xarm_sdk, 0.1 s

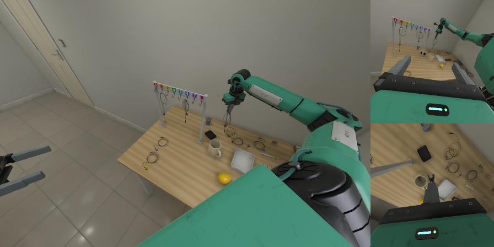R 519 -561 319, 6 -3 -100, -20 -98 2, 0. L 473 228 466, 13 -98 -15, -97 -16 18, 110. Base. Head -29 44. Camera 126 -40 782, 63 -35 -69, -48 -88 0
right.set_servo_cartesian([518.8, -560.5, 319.1, 178.8, -3.9, -11.4])
right.set_gripper_position(0)
left.set_servo_cartesian([473.5, 228.0, 465.9, 130.1, -76.6, -31.5])
left.set_gripper_position(850)
base.move(0.0, 0.0, 0.0)
head.move(-28.8, 43.7)

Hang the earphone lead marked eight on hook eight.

right.set_servo_cartesian([526.3, -512.2, 339.0, 177.7, -8.2, -3.8])
left.set_servo_cartesian([473.7, 228.0, 465.9, 129.8, -76.5, -31.2])
base.move(0.0, -0.1, 0.0)
